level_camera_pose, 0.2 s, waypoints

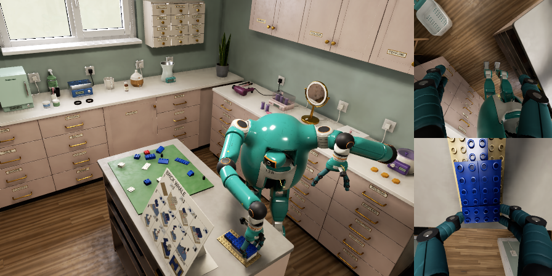R 245 1056 869, 1 100 2, 77 -2 64, 58, tips 0 -40 145, 12 35 146, -12 35 146. L 607 840 1068, 0 100 0, -100 0 8, 126, tips 0 75 145, 12 -74 147, -12 -74 147. Base. Camera 1105, 3 50 86, 100 -5 0
R561764467501600502577498564058t500500500i500500500m500500500 L652710517500600500400500508126t500500500i500500500m500500500 B500500500

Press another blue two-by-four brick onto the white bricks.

R561767468501600503577497564043t500525495i500480495m500479495
